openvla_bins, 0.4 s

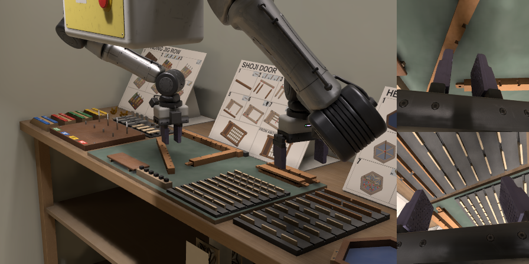R 232 62 1362, 1 96 27, -93 10 -35, 94. L -82 20 1822, 0 96 27, 92 -11 38, 28. Base. Camera 581, -1 -96 -27

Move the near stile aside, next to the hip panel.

128 128 128 128 128 128 255 113 131 130 128 170 138 77 128 128 128
